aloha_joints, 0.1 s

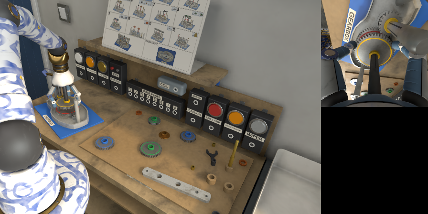R joints -61 47 -28 86 25 52 42, 455 355 82, 1 -1 -100, 96 -29 1, 89, tips 0 -53 146, 46 26 146, -45 26 147. Torso joints 580. Base. Camera -122 -467 685, 72 43 -55, 54 -84 7
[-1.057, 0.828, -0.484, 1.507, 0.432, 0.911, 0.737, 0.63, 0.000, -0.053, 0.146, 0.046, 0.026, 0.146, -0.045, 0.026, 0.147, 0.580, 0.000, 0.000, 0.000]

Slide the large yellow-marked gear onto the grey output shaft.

[-1.058, 0.825, -0.486, 1.502, 0.429, 0.921, 0.740, 0.64, 0.000, -0.055, 0.146, 0.046, 0.026, 0.146, -0.046, 0.027, 0.147, 0.580, 0.000, 0.000, 0.000]
